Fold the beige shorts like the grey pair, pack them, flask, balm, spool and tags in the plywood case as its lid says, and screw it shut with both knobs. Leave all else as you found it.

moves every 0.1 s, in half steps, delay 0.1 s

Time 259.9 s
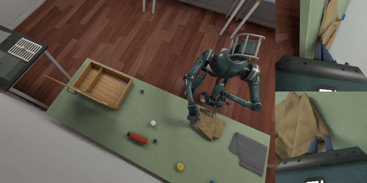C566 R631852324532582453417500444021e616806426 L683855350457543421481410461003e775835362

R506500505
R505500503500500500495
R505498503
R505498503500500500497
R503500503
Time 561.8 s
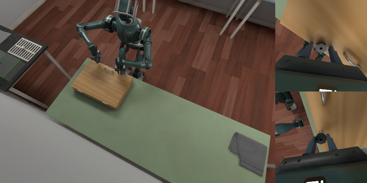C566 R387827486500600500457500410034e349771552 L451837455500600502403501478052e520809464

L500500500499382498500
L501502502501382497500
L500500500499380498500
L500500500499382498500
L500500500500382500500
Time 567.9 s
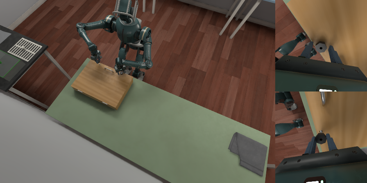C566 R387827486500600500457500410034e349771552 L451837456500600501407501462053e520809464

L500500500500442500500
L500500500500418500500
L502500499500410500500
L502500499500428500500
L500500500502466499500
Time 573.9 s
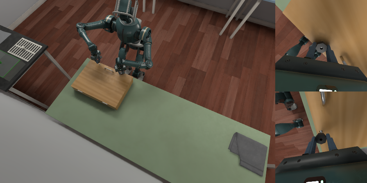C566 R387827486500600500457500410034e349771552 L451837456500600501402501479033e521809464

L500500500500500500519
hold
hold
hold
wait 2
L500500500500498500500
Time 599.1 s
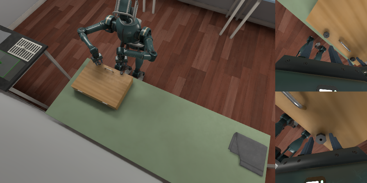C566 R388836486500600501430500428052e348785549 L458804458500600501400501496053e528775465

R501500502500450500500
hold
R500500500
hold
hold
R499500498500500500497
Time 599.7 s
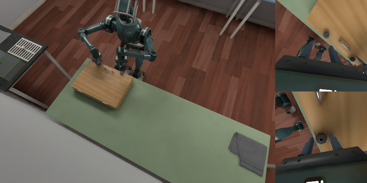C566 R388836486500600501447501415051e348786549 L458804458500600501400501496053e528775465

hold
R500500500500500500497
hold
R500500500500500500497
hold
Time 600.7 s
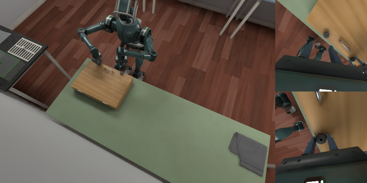C566 R388836486500600501448501415037e348786549 L458804458500600501400501496053e528775465

hold
R500500500500500500497
hold
R500500500500500500497
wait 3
R500500500500500500497
hold
hold
R500500500500516500500
R500500500500546500500
R500500500500570500500
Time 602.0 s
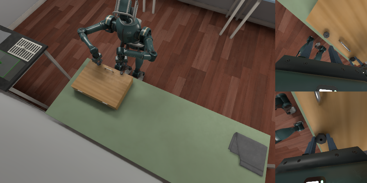C566 R388836486500600501440501420034e348786549 L458804458500600501400501496053e528775465

R500500500500578500500
R500500500500578500500
R500500500500578500500
R500500500500580500500
R500500500500580500500
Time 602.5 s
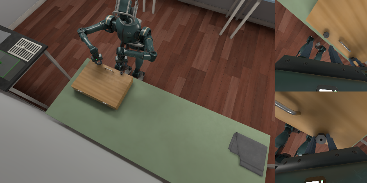C566 R388836486500600501402500481034e348786549 L458804458500600501400501496053e528775465

R500500500500578500500
R500500500500578500500
R500500500500580500500
R500500500500580500500
R500500500500578500500
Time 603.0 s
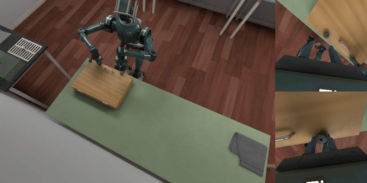C566 R388836486501600501415500553034e348785550 L458804458500600501400501496053e528775465

R500500500500578500500
R500500500500578500500
R500500500500578500500
R500500500500580500500
R500500500500580500500
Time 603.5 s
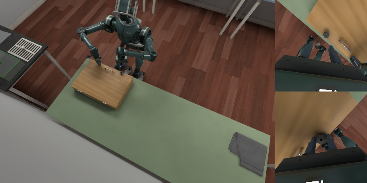C566 R388836486501600500474500596034e348785550 L458804458500600501400501496053e528775465

R500500500500578500500
R500500500500578500500
R500500500500578500500
R500500500500564500500
R500500500500534500500
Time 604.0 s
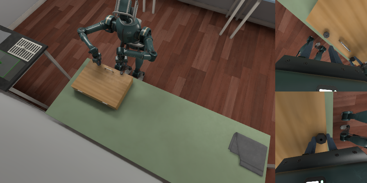C566 R388836486501600500545500589034e348785550 L458804458500600501400501496053e528775465

hold
hold
R500500500500500500518
hold
hold
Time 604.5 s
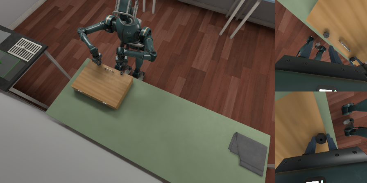C566 R388836486501600500553500585041e348785550 L458804458500600501400501496053e528775465

hold
hold
hold
R500500500500478500500
R500500500500430500500
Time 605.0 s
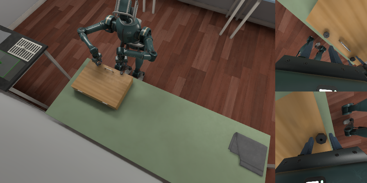C566 R388836486501600500547500588052e348785550 L458804458500600501400501496053e528775465

R500500500500394500500
R500500500500384500500
R500500500500382500500
R500500500500382500500
R500500500500382500500
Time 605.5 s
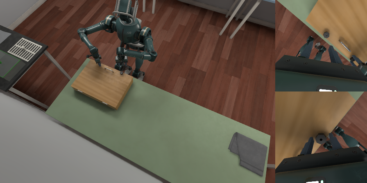C566 R388836486501600501446500584052e348787549 L458804458500600501400501496053e528775465

R500500500500382500500
R500500500500382500500
R500500500500382500500
R500500500500380500500
R500500500500380500500
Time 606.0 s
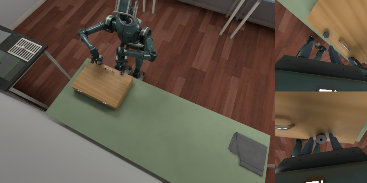C566 R388836486500600501401500488052e348788549 L458804458500600501400501496053e528775465

R500500500500382500500
R500500500500382500500
R500500500500404500500
R500500500500452500500
hold
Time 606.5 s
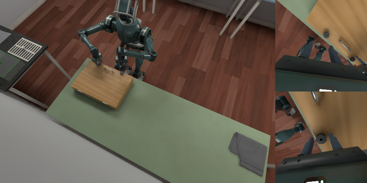C566 R388836486500600501447500415052e348789549 L458804458500600501400501496053e528775465

R498500501500498500500
hold
hold
hold
R500500500500502500497
hold
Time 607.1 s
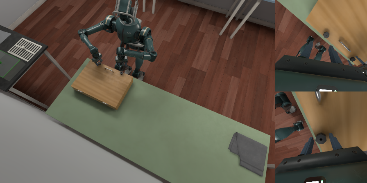C566 R388836486500600501447500415052e348789549 L458804458500600501400501496053e528775465

R500500500500500500497
hold
R500500500500500500497
hold
R500500500500500500497
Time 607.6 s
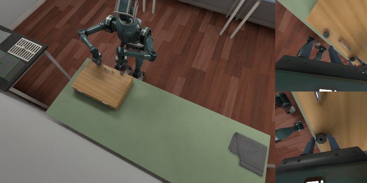C566 R388836486500600501447500415043e348789549 L458804458500600501400501496053e528775465

hold
R500500500500500500497
hold
R500500500500500500497
hold
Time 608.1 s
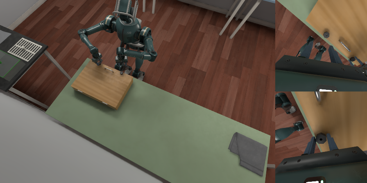C566 R388836486500600501447500415035e348789549 L458804458500600501400501496053e528775465

R500500500500500500497
hold
R500500500500500500497
hold
hold
R500500500500500500497
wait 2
R500500500500514500500
R500500500500546500500
R500500500500570500500
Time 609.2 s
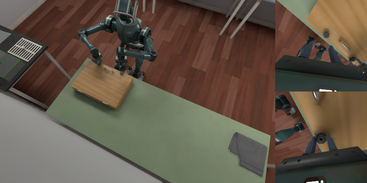C566 R388836486500600501429501430034e348789549 L458804458500600501400501496053e528775465

R500500500500578500500
R502500499500580500500
R502500499500580500500
R502500499498578501500
R500500500498578501500
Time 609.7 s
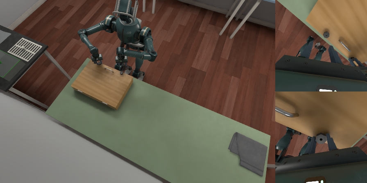C566 R388836486500600501401500489034e348789549 L458804458500600501400501496053e528775465

R500500500500578500500
R499500498500578500500
R501500497500578500500
R501500497500580500500
R500500500500580500500
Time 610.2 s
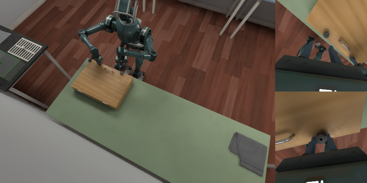C566 R388836486500600501420500560034e348790549 L458804458500600501400501496053e528775465

R500500500498578501500
R500500500500578500500
R500500500500580500500
R500500500500580500500
R500500500500578500500
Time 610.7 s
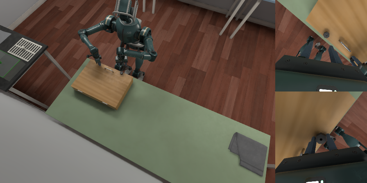C566 R388836486500600501482500598034e348790549 L458804457500600501400501496053e528775465

R500500500500578500500
R500500500500578500500
R500500500500578500500
R500500500500564500500
R500500500500534500500
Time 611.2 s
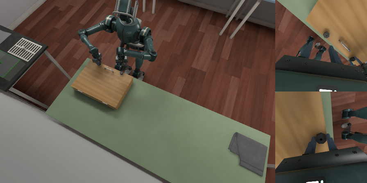C566 R388836486501600500550499587034e348790549 L458804457500600501400501496053e528775465

hold
hold
R500500500500500500518
hold
hold
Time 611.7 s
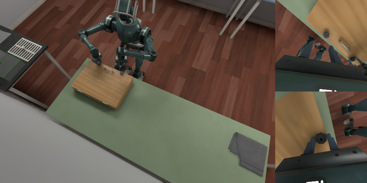C566 R388836486501600500554499584049e348790549 L458804458500600501400501496053e528775465

hold
hold
hold
R500500500500478500500
R500500500500430500500
R498500501500394500500
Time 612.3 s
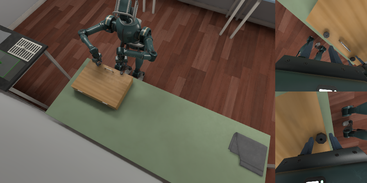C566 R388836486501600500532499595052e348790549 L458804458500600501400501496053e528775465

R498500501500384500500
R500500500500382500500
R500500500500382500500
R499500498500382500500
R499500498500382500500
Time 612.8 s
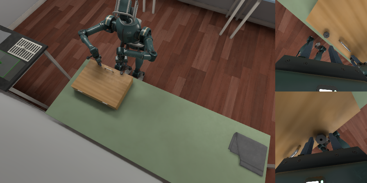C566 R388837486500600501429500570052e348791549 L458804458500600501400501496053e528775465

R500500500500382500500
R501500502500382500500
R501500502500382500500
R500500500500382500500
R497500499500380500500
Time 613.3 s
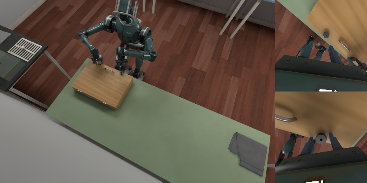C566 R388836486500600501406500467052e348792549 L458804458500600501400501496053e528775465

R500500500500380500500
R500500500500404500500
R500500500500452500500
hold
hold
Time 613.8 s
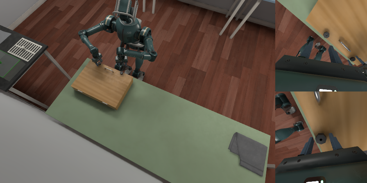C566 R388836486500600500446500416052e348792549 L458804458500600501400501496053e528775465

R501500502500500500500
hold
R500500500
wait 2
R500500500500500500497
hold
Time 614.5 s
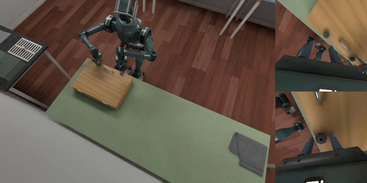C566 R388836486500600500447500415049e348792549 L458804458500600501400501496053e528775465

R500500500500500500497
hold
R500500500500500500497
hold
R500500500500500500497
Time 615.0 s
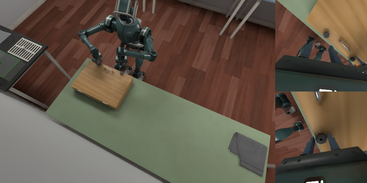C566 R388836486500600500447500415041e348792549 L458804458500600501400501496053e528775465

hold
R500500500500500500497
hold
R500500500500500500497
hold
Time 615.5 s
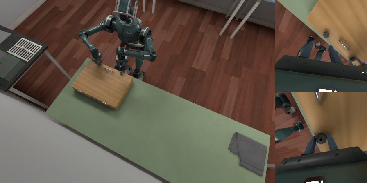C566 R388836486500600500447500415035e348792549 L458804458500600501400501496053e528775465

R500500500500500500497
hold
R500500500500500500497
hold
hold
R500500500500500500497
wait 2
R500500500500516500500
R500500500500546500500
R500500500500570500500
R500500500500578500500
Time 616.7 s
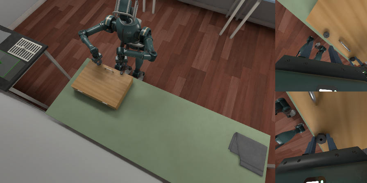C566 R388837486500600500429500430034e348792549 L458804458500600501400501496053e528775465

R500500500500578500500
R500500500500578500500
R500500500500580500500
R500500500500580500500
R500500500500578500500
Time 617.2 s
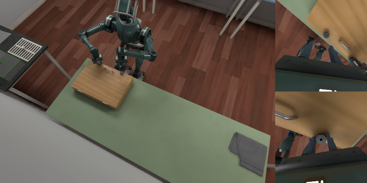C566 R388837486500600501400500505034e348793549 L458804458500600501400501496053e528775465

R500500500498578501500
R500500500498578501500
R500500500500578500500
R500500500500580500500
R500500500500580500500
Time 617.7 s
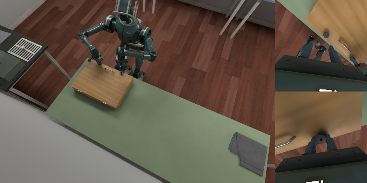C566 R388837486500600501425500566034e348793549 L458804458500600501400501496053e528775465

R500500500500578500500
R500500500500578500500
R500500500500580500500
R500500500500580500500
R500500500500578500500
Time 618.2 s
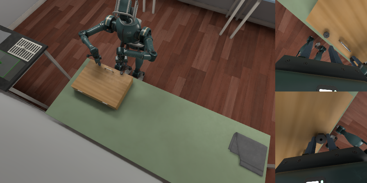C566 R388837486500600501490499599034e348794548 L458804457500600501400501496053e528775465

R500500500500578500500
R500500500498578501500
R500500500498564501500
R500500500500534500500
hold
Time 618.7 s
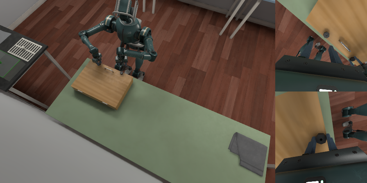C566 R388837486500600501552499585034e348794548 L458804458500600501400501496053e528775465

hold
R500500500500500500518
hold
hold
hold
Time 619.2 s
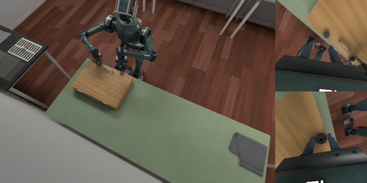C566 R388837486500600501554499584052e348794548 L458804458500600501400501496053e528775465

hold
hold
R500500500500478500500
R500500500500430500500
R500500500500394500500
R500500500500384500500
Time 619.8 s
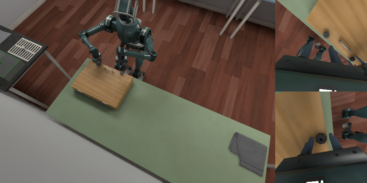C566 R388837486500600500511500599052e348794548 L458804458500600501400501496053e528775465

R500500500500382500500
R498500501500382500500
R498500501500382500500
R500500500500382500500
R502500499500382500500
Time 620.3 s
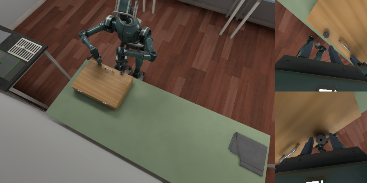C566 R388837486500600500422500563052e348794549 L458804458500600501400501496053e528775465

R502500499500382500500
R500500500500380500500
R500500500500380500500
R500500500500382500500
R500500500500382500500
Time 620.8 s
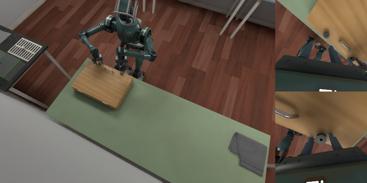C566 R388837486500600500415500447052e348794549 L458804458500600501400501496053e528775465

R498500501500404500500
R498500501500452500500
R500500500
R502500499500498500500
hold
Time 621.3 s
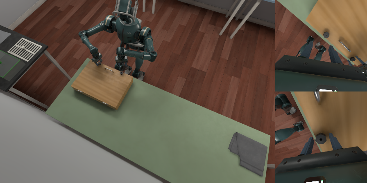C566 R388837486500600500446500416052e348794549 L458804458500600501400501496053e528775465

hold
R500500500500502500497
hold
R500500500500500500497
hold
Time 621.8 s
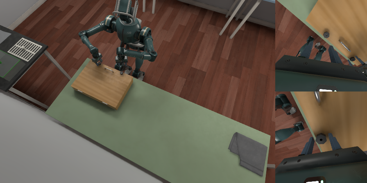C566 R388837486500600500446500416047e348794549 L458804458500600501400501496053e528775465

R500500500500500500497
hold
R500500500500500500497
hold
R500500500500500500497
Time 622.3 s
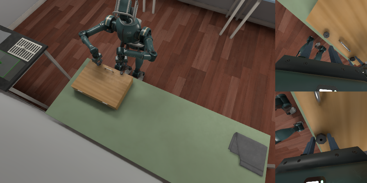C566 R388837486500600500446500416041e348794549 L458804458500600501400501496053e528775465

hold
R500500500500500500497
hold
R500500500500500500497
hold
R500500500500500500497
hold
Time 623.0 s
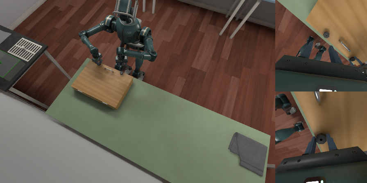C566 R388837486500600500446500416034e348794549 L458804458500600501400501496053e528775465

R500500500500500500497
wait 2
R500500500500514500500
R500500500500546500500
R500500500500570500500
R500500500500578500500
R498500501500580500500
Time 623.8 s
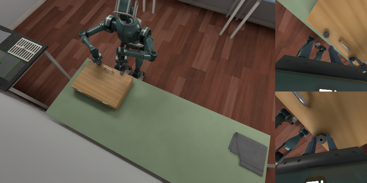C566 R388837486500600500415500448034e348795548 L458804458500600501400501496053e528775465

R498500501500580500500
R498500501500578500500
R500500500500578500500
R500500500500578500500
R500500500500578500500
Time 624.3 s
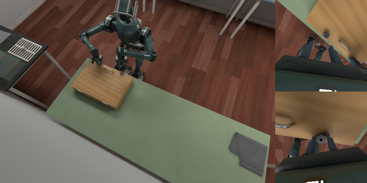C566 R388837486500600500404500527034e349795548 L458804457500600501400501496053e528775465

R500500500500580500500
R500500500500580500500
R500500500500578500500
R500500500500578500500
R500500500500580500500
